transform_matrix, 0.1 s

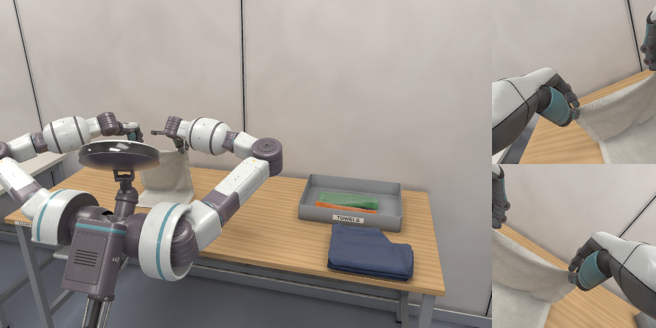R 823 95 1067, 33 11 -94, 93 11 34, 2, tips 22 48 152, 30 70 154, 6 70 154. L 797 319 1074, 35 -3 -94, -93 -12 -34, 0, tips 23 -49 151, 30 -70 154, 6 -70 154. Base. Camera -904 -743 1799, 88 27 -40, 28 -96 -2
right matrix: -0.144 0.933 0.329 0.823 0.988 0.115 0.108 0.095 0.063 0.341 -0.938 1.067; gripper: 0.002; thumb: 0.022 0.048 0.152; index: 0.030 0.070 0.154; middle: 0.006 0.070 0.154
left matrix: 0.097 -0.932 0.350 0.797 -0.993 -0.116 -0.035 0.319 0.073 -0.344 -0.936 1.074; gripper: 0.000; thumb: 0.023 -0.049 0.151; index: 0.030 -0.070 0.154; middle: 0.006 -0.070 0.154
base: 0.000 0.000 0.000

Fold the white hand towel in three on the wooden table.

right matrix: -0.144 0.934 0.327 0.814 0.988 0.115 0.107 0.094 0.063 0.339 -0.939 1.058; gripper: 0.000; thumb: 0.022 0.056 0.149; index: 0.030 0.063 0.151; middle: 0.006 0.067 0.152
left matrix: 0.096 -0.932 0.349 0.788 -0.993 -0.115 -0.034 0.317 0.072 -0.343 -0.937 1.066; thumb: 0.023 -0.058 0.149; index: 0.030 -0.062 0.151; middle: 0.006 -0.066 0.152
